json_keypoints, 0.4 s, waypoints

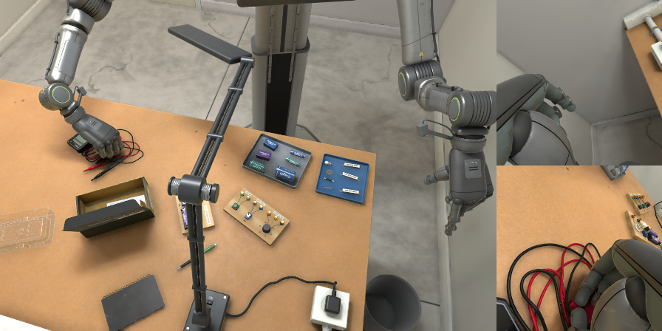R 353 -644 -1, 14 -12 -98, 33 94 -7, 0, tips 21 39 127, 23 61 130, 8 51 88, -12 48 78, -26 46 71. L 729 265 196, 0 0 -100, -100 0 0, 83, tips 18 13 147, 18 -124 147, 7 -52 88, -12 -47 79, -26 -46 71. Camera 1065 -216 960, -54 3 -84, 8 100 -1
{"right": {"points": [336.3, -629.6, 116.7, 350.0, -653.6, -0.5, 356.5, -634.8, -1.9], "thumb": [20.5, 39.2, 126.5], "index": [22.5, 61.3, 129.7], "middle": [7.8, 51.4, 88.3], "ring": [-11.7, 47.9, 78.3], "little": [-25.7, 46.4, 70.7]}, "left": {"points": [728.8, 265.0, 316.0, 677.0, 265.2, 196.1, 780.1, 265.2, 195.9], "thumb": [17.9, 12.9, 146.9], "index": [18.0, -123.8, 147.4], "middle": [7.2, -52.2, 88.2], "ring": [-12.0, -47.3, 79.1], "little": [-25.6, -46.4, 71.1]}}

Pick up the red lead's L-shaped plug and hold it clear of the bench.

{"right": {"points": [335.7, -630.7, 113.7, 349.5, -654.6, -3.5, 356.1, -635.7, -4.8], "thumb": [22.6, 55.3, 120.5], "index": [26.0, 47.4, 120.4], "middle": [7.8, 51.4, 84.3], "ring": [-11.7, 47.9, 74.3], "little": [-24.7, 47.4, 67.7]}, "left": {"points": [729.0, 264.5, 316.0, 677.3, 264.6, 196.0, 780.4, 264.5, 195.9], "thumb": [17.9, 12.6, 147.0], "index": [18.3, -124.0, 147.4], "middle": [7.1, -51.5, 88.6], "ring": [-12.0, -47.3, 79.5], "little": [-25.3, -46.4, 70.9]}}
